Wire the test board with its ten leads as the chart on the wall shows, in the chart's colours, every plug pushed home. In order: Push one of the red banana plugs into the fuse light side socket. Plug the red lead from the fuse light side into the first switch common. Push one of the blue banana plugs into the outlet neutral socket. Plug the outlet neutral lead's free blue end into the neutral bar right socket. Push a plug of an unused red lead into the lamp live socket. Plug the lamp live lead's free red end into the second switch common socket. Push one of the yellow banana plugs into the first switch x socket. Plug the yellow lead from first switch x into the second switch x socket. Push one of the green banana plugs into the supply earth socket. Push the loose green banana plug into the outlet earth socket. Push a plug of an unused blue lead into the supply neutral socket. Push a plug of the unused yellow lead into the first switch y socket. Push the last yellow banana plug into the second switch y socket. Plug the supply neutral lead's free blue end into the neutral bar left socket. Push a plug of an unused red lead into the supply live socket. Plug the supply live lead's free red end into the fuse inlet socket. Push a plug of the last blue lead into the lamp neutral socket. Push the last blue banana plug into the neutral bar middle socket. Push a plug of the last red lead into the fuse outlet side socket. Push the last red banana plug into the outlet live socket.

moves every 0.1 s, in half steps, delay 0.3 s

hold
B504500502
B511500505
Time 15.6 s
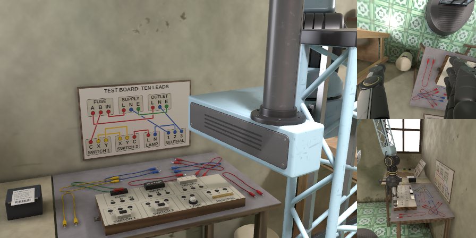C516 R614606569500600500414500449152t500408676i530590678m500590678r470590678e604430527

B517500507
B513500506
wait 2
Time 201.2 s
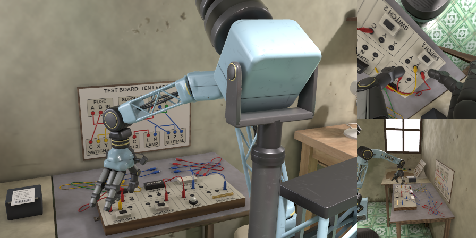C516 R455643525502600496451498413047t500464662i530625657m500534662r470625657e548538472

R479488597497546503500t500501501m500495500
R476498605498552504500t500504501m500496500
R476500605500556506500t500505500
R476502605500558506500
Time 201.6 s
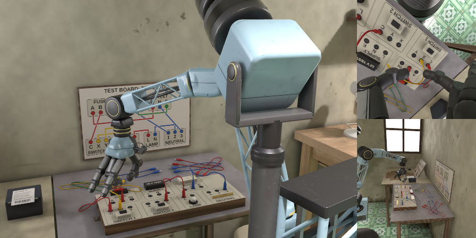C516 R453637536501600495435496424029t500472657i530625657m500524660r470625657e545541480

R477502607500558506500t500501499i500499501m500497499r500499501
R477502607500558506500t500503498i500494505m500492496r500494505
R476502605503558506500t500501500i500500499m500501500r500501500
R478506604503556506500t500501501i500502499
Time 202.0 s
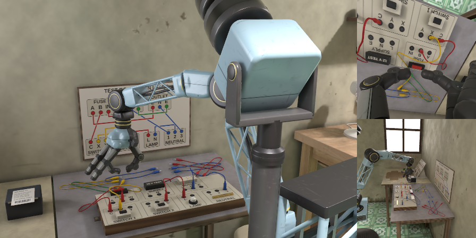C516 R449636555496600494414494450022t500475658i530625657m500521660r470625657e541545490

R478514601503552506500m500504502
R481532596504544504500r500501499
R481552584504536504500
R483566569503526503500
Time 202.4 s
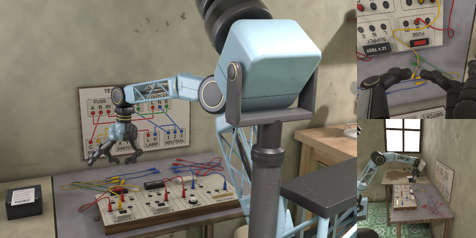C516 R444637576491600497401491487019t500477657i530623658m500519659r470624658e534552501

R487572556503518503500
R492572535504510502500
R495568515
R500558503501502501500
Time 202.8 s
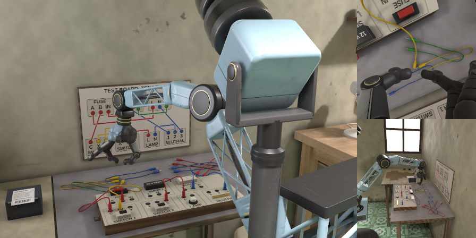C516 R441647595489599500402489515020t500477658i530625657m500520660r470624657e527563513

R501548499
R500526500
hold
hold
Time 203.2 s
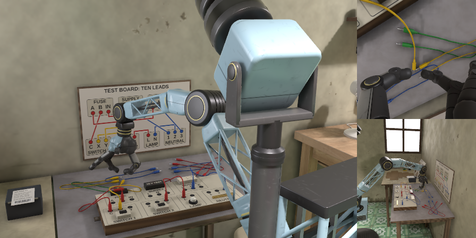C516 R440659598488599502402488518020t500477658i530625657m500520660r470624657e525566515

hold
hold
R501514499
R501528499
R501538499
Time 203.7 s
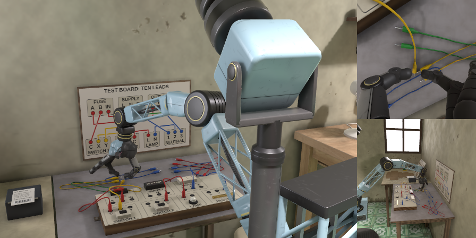C516 R440663598488599502403488519020t500477658i530625657m500520660r470624657e525566516

R500534500
R501526499500498500500
R500516500
R500506500
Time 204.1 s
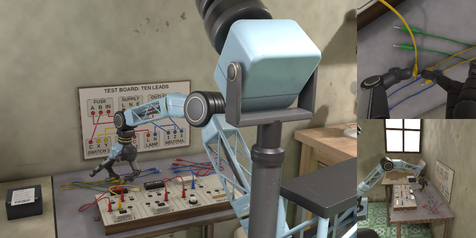C516 R440667598488599502403488519020t500477658i530625657m500520660r470624657e525567516

hold
hold
R499500501
hold
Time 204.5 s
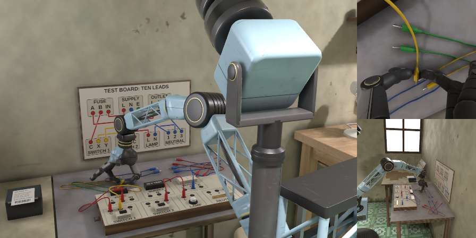C516 R440670598488599502402488518019t500478657i530625657m500520660r470624657e524568517

hold
Rt500501500m500499500
Rt500505500m500495500
hold
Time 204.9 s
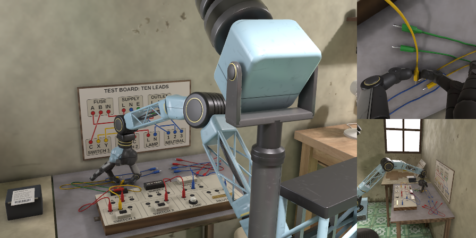C516 R440670598488599502402488518019t500478657i530625657m500520660r470624657e524568517

Rm500495500
Rt500503500m500495500
Rt500503500m500495500
Rt500503500m500495500
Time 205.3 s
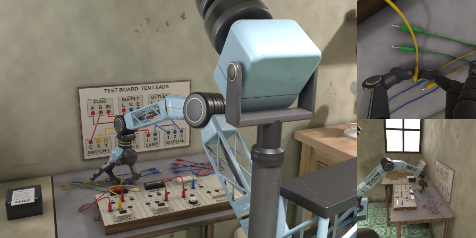C516 R440670598488599502402488518013t500481657i530625657m500517660r470624657e524568517

Rt500500499i500499501m500499499r500500501
Rt500501498i500494505m500496497r500495504
Ri500493506r500493506
Rt500503499i500492506m500495498r500491508
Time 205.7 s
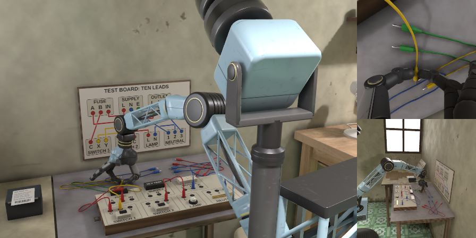C516 R440670598488599502402488518006t500483658i530625657m500513661r470624657e524568517

Ri500492506r500495504
Ri500492506r500497502
Ri500492505r500497502
Rt500503499i500492505
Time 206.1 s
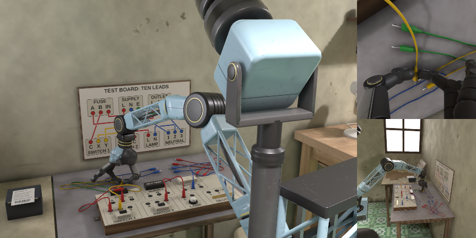C516 R440670598488599502402488518005t500483657i530618662m500511659r470615665e524568517

Ri500492505r500497502
Rt500505498i500494504m500493496e507502507
Ri500497502m500491496e517504515
R500502500t500506497m500490495e523508522
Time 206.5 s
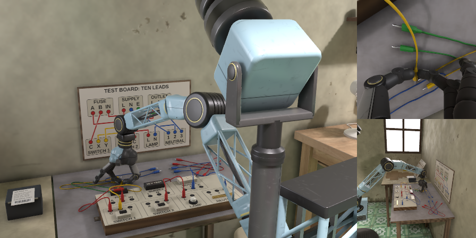C516 R440670598488599502402488518004t500484657i530608669m500511660r470611668e524568517

Ri500498501e525508523
Rt500507497i500497501m500489494r500499501e526510525
Re526512525
Rt500508496i500496502m500487493e526514525
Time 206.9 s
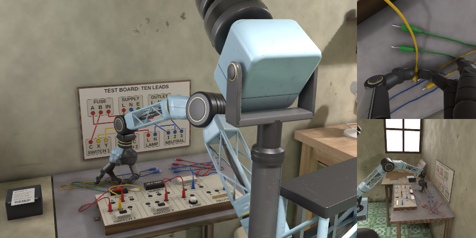C516 R440670598488599502402488518004t500484657i530604672m500511660r470609669e527568520

R500500500i500495503m500486492r500501499e525514526
Rt500509495i500494503r500500499e525514526
Re521512522
R500500500i500494503m500485492r500502499
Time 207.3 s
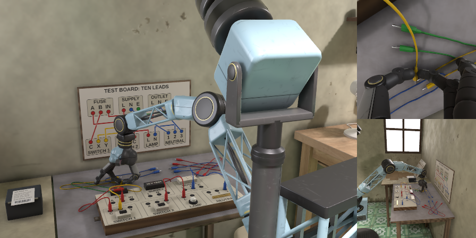C516 R440670598488599502402488518004t500484658i530603672m500511660r470609670e532571524

R500496500
R500490500
R503478500
R501460499500502500500
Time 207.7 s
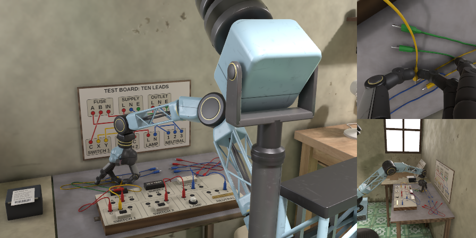C516 R440670598488599502402487518004t500484658i530600674m500511660r470605672e536573528

R499446496497510500500
R496442490494524503500
R495448483490538504500
R494458476487548507500
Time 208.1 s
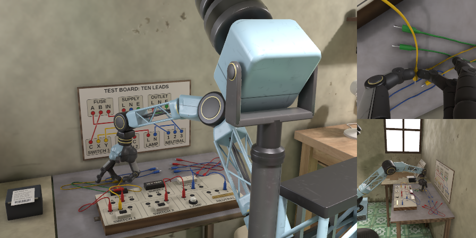C516 R440666598488599502402488518004t500484658i530596676m500511660r470607671e537571527

R492474474486556508500
R493488479487558510500
R495494480490558512500
R495498480491558514500e519472474
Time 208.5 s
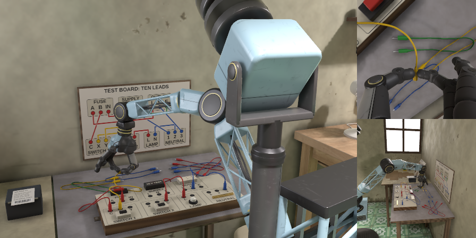C516 R439656595485599500410486541004t500484658i530596676m500511660r470607671e537567523

R495498480490560515500
R495498480493560515500
R495500480494558517500
R495498477497558517500
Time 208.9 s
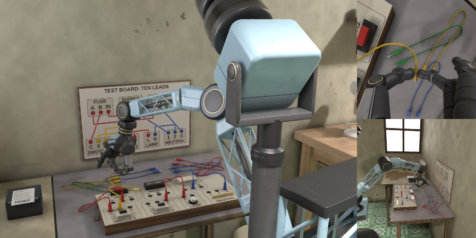C516 R437654591477597500435485574004t500484658i530596676m500511660r470607671e539562517

R498498480500558517500
R496500479501558516500
R493500479502558517500
R495500480505558517500
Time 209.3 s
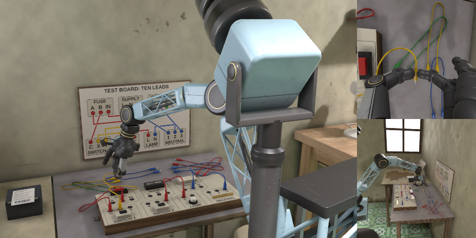C516 R436654587467594509478483596004t500484658i530596676m500511660r470607671e541553506

R495498477507554516500
R495498480507548513500
R495500483507544510500
R495500486507540507500e476488451
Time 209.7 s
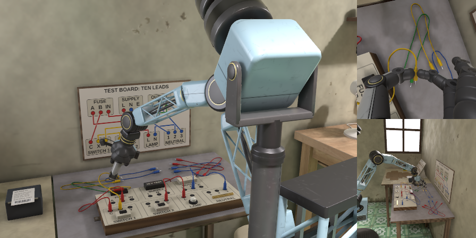C516 R435654583463589525520481596004t500484658i530596676m500511660r470607671e539547493

R496500484508538506500e478492460
R496500487508536506500e481494466
R495500486508536506500e478496468
R496500484508536506500e477498470
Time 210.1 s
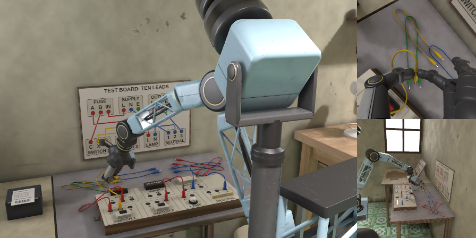C516 R434654580466585540549479585004t500484658i530596676m500511660r470607671e534544483

R496500484508536506500e475500474
R493500481510538504500e470504474
R492500480511540503500e464506474
R492502477511542503500
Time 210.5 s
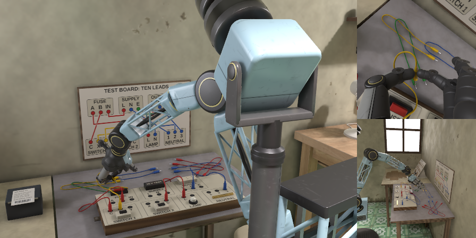C516 R433654578473582550567478571004t500484658i530596676m500511660r470607671e531544478

R493502479511538503500
R493506481510532502500e468512492
R496506487506522500500e480510505
R499504496e490506507
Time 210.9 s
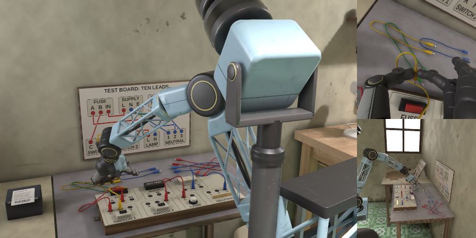C516 R432654574487577563586477546004t500484658i530596676m500511660r470607671e523545472

Re496500501
R500502500501500499500
hold
hold
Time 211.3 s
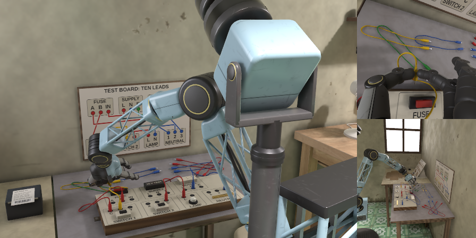C516 R432654572495575566591476534004t500484658i530596676m500511660r470607671e520546472

hold
R503504494
R504510490499500501500t500507496i500499500m500488493
R505514487497500500500t500506497m500490495
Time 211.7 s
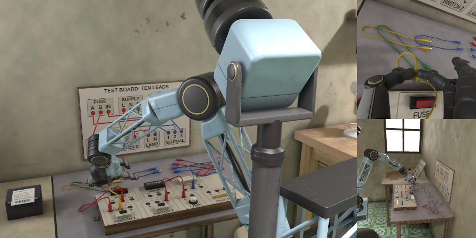C516 R432655572495574567591475534004t500484658i530596676m500511660r470607671e520546472

R504514490m500491495
R505512487t500505498m500492496
R506508486497502500500m500493496
R505500487489504497500
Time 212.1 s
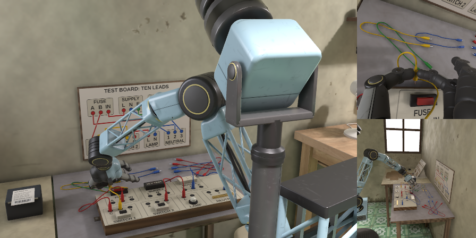C516 R432657570495575566591476534004t500484658i530594676m500511660r470607671e520546472

R502494493479506492500
R500490494472508488500i500501500m500493496
R500490494471508487500t500505497
R500492494469508488500i500502499r500502499
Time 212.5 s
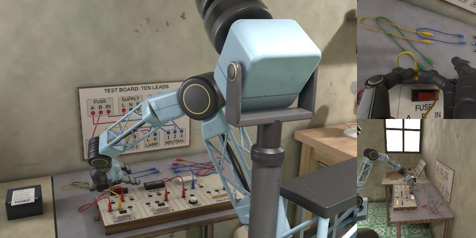C516 R433658568497578563591476534004t500484659i530594676m500511661r470607671e520546472

R500492494471508489500i500502499m500493496
R500492497471508489500t500504497i500502499
R499492496471508489500i500502499r500502499
R502494496471508489500m500494497
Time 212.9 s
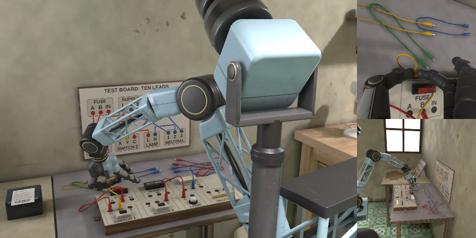C516 R434656566508590544591476533004t500484659i530596675m500511661r470608670e518549480

R502494496471506489500
R502496496469506488500
R503496497469508488500
R502498496471508489500
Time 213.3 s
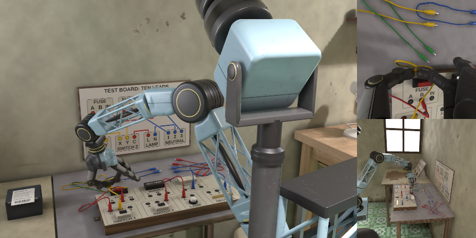C516 R434655564515595527591476534005t500484658i530598675m500511661r470609670e516553486

R503498494472508488500
R503498494472508488500i500501499r500502498
R503500494472508488500e478544549
R503500497482506492500
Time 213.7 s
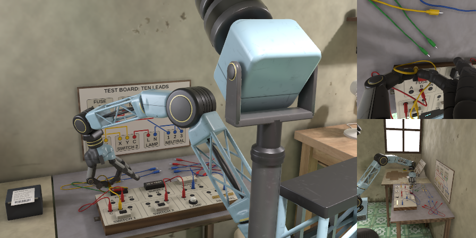C516 R434654563523597506591476534004t500484658i530598674m500511661r470608670e511559494

R503500500492502497500
hold
R500500500
hold
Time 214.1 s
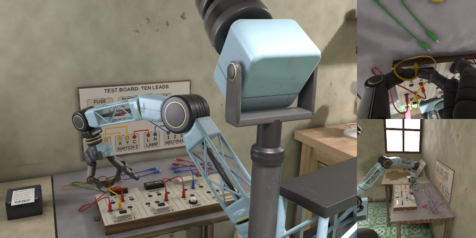C516 R435654562529595491591476534004t500484658i530599674m500511661r470605672e507566502

hold
Rt500505497i500503499m500492495r500507495
R500498500t500510495i500504498m500485491r500508494
R500492503t500515491i500502500m500478485r500507495
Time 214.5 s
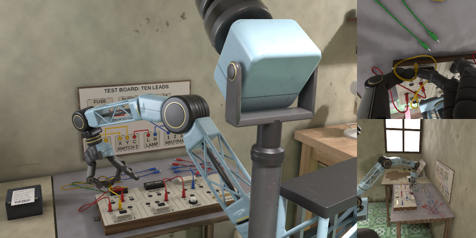C516 R435654561529595490591476534004t500484658i530599673m500511661r470604672e507567503

R498484504i500497502m500476484r500505497
R497466506t500516490i500495503r500503498
R498448504i500495502m500475483
R504430502i500496502r500501499
R511422495i500497501
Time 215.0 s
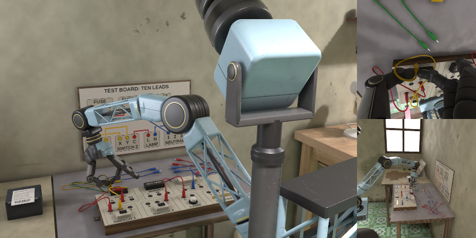C516 R434652562529595490591476534004t500484658i530602673m500512661r470606671e507567503

R530430482501500504500
R550446469501500510500
R570468458501498513500
R576484452501498513500
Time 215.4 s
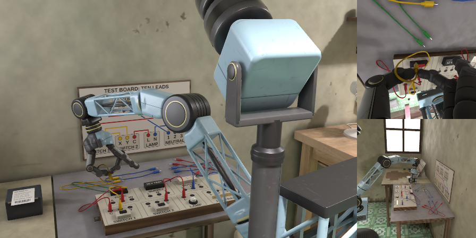C516 R435638562528595491591476534004t500484659i530595676m500512661r470604673e510563499

R581496448502498514500
R583496448502500517500
R585496447502500517500
R583500448501500516500
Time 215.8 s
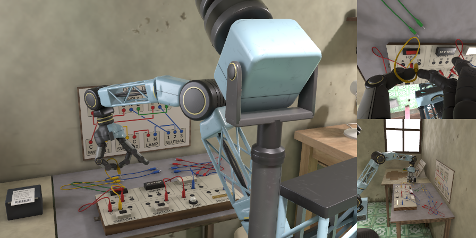C516 R447633554521597492592483535004t500484659i530595676m500512661r470603673e523552491

R578510451502500514500
R575518457501500513500
R555528467
R533538480500500503500
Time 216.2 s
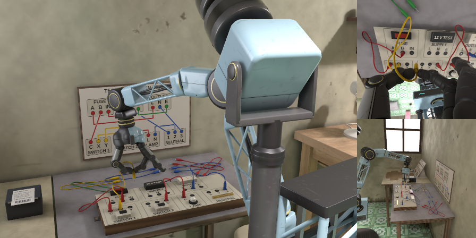C516 R463633544510599494593493535004t500484659i530595676m500512661r470603673e541540474

R512546492
R504546496
R500540500
R500534500
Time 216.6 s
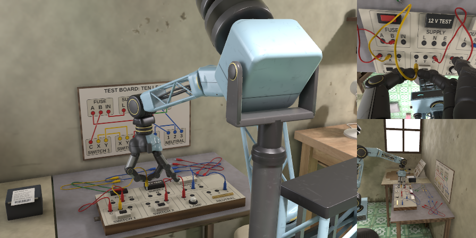C516 R474640536503600495594498535004t500484659i530595676m500512661r470603673e551536464

R500520500
hold
hold
hold
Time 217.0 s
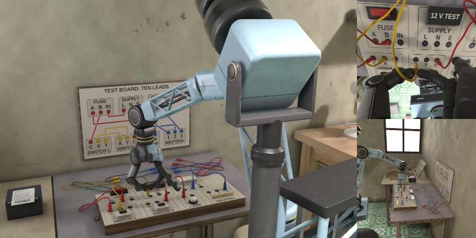C516 R475648536504600495594498535004t500484659i530595676m500512661r470603673e549536466

R500504500500500503500
R500510500501500504500
R501514501501500504500
R501514501
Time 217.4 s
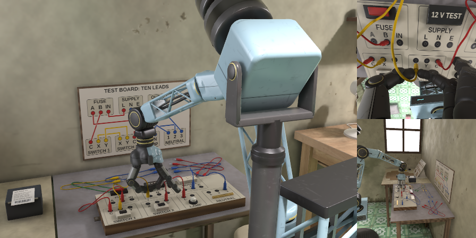C516 R475648536504600495594498535004t500484659i530595676m500512661r470603673e549536466

R501512501
R500512500
R500510500
R500510500
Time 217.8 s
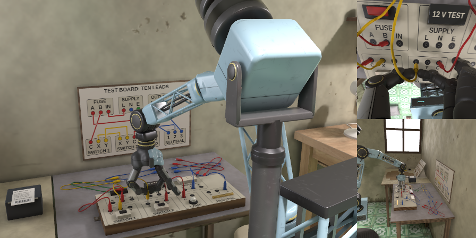C516 R475651536502600496594500535004t500484659i530595676m500512661r470603673e550536466

hold
hold
hold
R501506499
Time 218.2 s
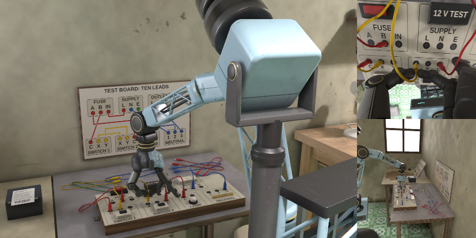C516 R475652536501600496594500535004t500484659i530595676m500512661r470603673e549536466

R501510499
R500514500
R500514500
R500514500
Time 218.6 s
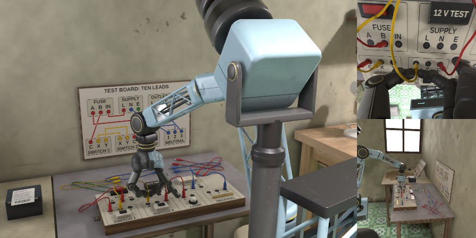C516 R475653536501600496594500535004t500484659i530595676m500512661r470603673e549536466

R500516500
R500520500
R500520500
hold
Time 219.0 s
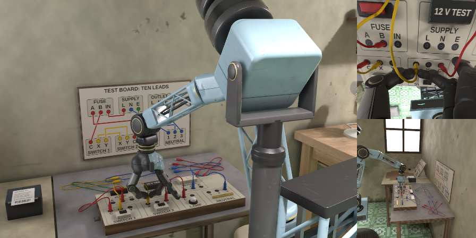C516 R475654536501600496594500535004t500484658i530595676m500512661r470603673e549536467

hold
R500504500
R500498500m500475484r500506496
Rt500511493i500507497m500483488r500510493
R500498500t500501497i500517491m500497495r500516489
Rt500493500i500522487m500508498
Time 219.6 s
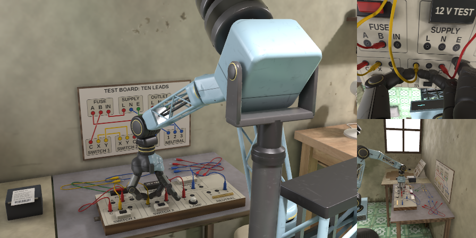C516 R475656536501600496594500535004t500484659i530595676m500512661r470603673e549537467

Rt500492500m500510499
Rt500493500i500514489
Rt500497500m500504501r500505496
Rr500505496
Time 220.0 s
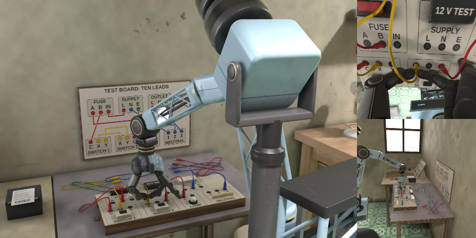C516 R475655536501600496594500535010t500482658i530614666m500515659r470616665e549537467

Rr500505496
Rr500505496
hold
hold
